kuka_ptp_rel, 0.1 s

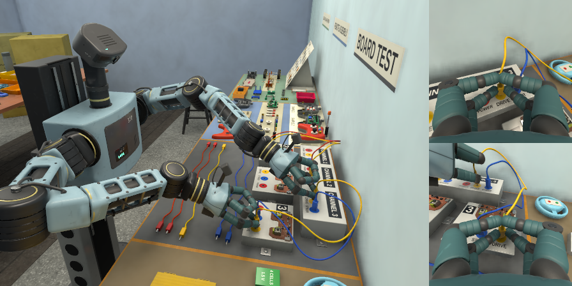R joints 115 69 -119 129 -155 50 -13, 574 -221 74, 91 12 -39, 16 -98 9, 0, tips 19 -4 109, 19 8 109, -19 15 132, -19 -7 127. L joints 110 -9 -121 53 -114 31 -16, 716 -124 104, 84 -33 -43, -35 -94 3, 0, tips 19 4 109, 19 -8 109, -19 -11 128, -19 12 130. Torso joints 483. Base. Camera 612 -814 539, -21 88 -43, 97 22 -1

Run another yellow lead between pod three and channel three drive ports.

R: PTP_REL {A1 -0.57, A2 -0.23, A3 -0.05, A4 -0.34, A5 -0.70, A6 -0.21, A7 0.46}
L: PTP_REL {A1 -0.42, A2 -0.11, A3 -0.26, A4 -0.07, A5 -0.67, A6 -0.20, A7 0.67}
L: GRIP(0.1)
